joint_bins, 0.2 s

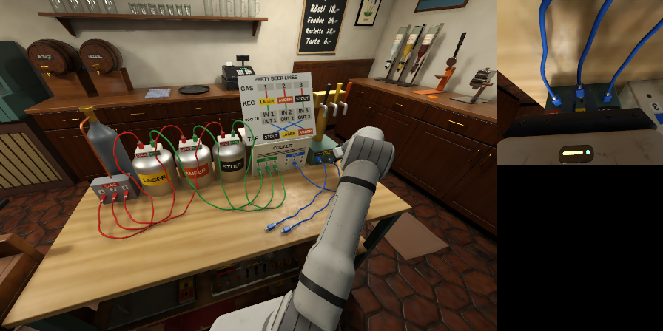R joints 47 49 63 29 51 -64, 641 -496 857, 50 1 -86, -3 100 0, 15. Torso joints 350. Base. Camera 8 129 1396, 78 -20 -60, -24 -97 0

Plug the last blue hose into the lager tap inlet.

127 129 126 127 129 130 0 128 128 128 128
